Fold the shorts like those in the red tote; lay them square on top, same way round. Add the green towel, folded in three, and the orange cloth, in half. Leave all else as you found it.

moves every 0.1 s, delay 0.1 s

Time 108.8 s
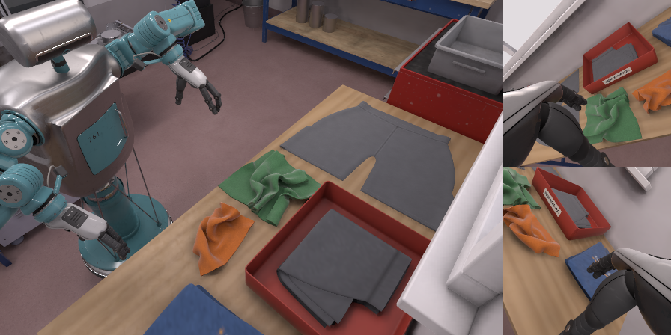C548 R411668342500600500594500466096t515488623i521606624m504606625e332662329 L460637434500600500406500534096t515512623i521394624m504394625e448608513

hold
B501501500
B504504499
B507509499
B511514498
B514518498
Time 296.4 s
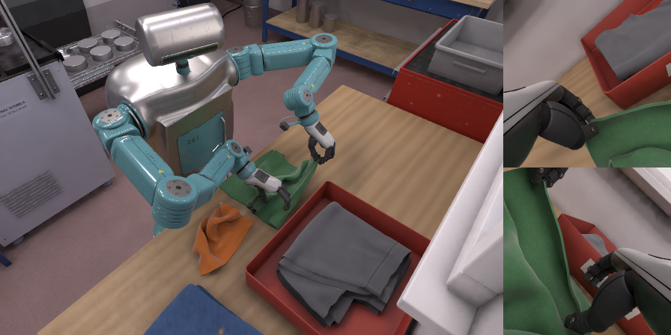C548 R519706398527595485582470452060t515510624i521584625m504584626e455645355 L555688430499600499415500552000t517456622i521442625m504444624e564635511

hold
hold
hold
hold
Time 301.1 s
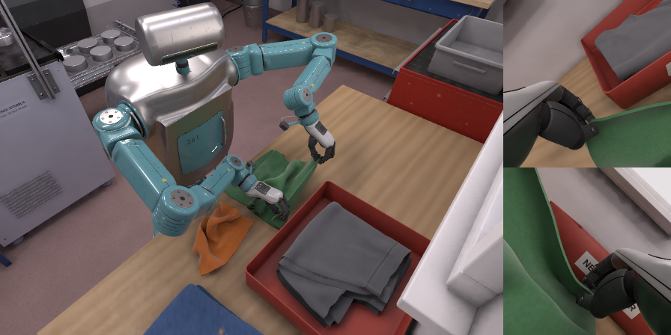C548 R523712391539589475573454450000t515542622i521557624m504555623e454654355 L555689430499600499415500552000t517456622i521442625m504444624e564634511

Rm500494498
Rt503523489i499482493
hold
Rm501494497
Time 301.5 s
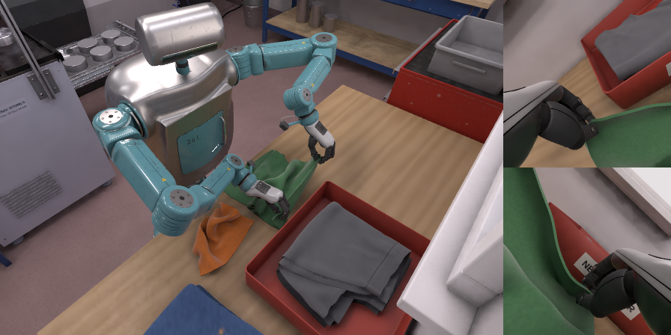C548 R523711391539589475573454450000t515542622i522556625m504554623e454654355 L555688430499600499415500552000t517456622i521442625m504444624e564634511

Rt503523489m501493497
hold
R500499500 L500499500
R498487500501500502500t503523489 L499495500498502498500
R497473500502500504500e498479494 L499490501496503496500
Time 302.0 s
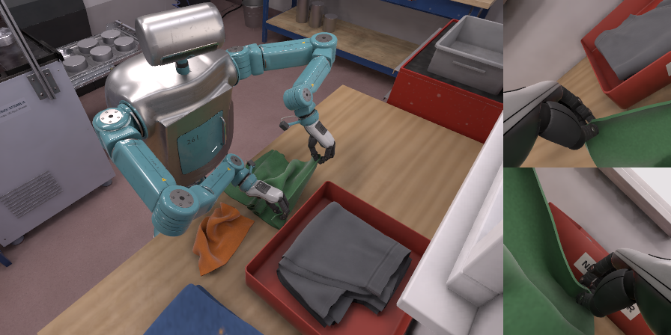C548 R523711391539589475573454450000t515543622i524554624m504554624e454654355 L555688430499600499415500552000t517456622i521442625m504444624e564634511

R496466499503500505500e496473492 L499487502496504494500
R495465498504500506500e493473492 L500487503496504494500
R495465498504500506500e492475493 L500487502496504494500
R496465499503500505500e493476495 L499487502496504494500
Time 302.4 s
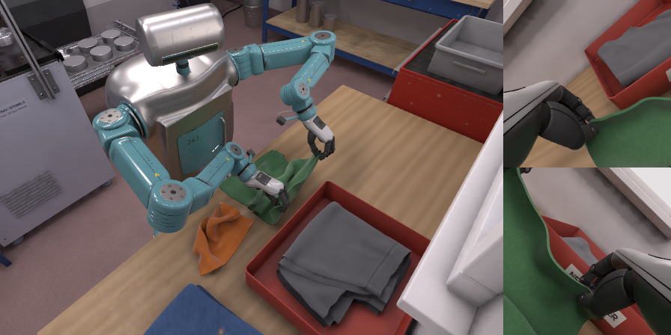C548 R521699391533592479576461448000t515543622i524554624m504554624e452644352 L555684431506600493418509556000t517456622i521442625m504444624e563633514

R496465500503500505500t503523489e493477496 L499487502496503494500
R496465500503500505500e493477497 L499487502496503494500t501479490
R497465500503500505500i495484493e494477499 L499487501496504494500
R497465500503500505500e494477500 L500488499496504495500i499520492m501507497
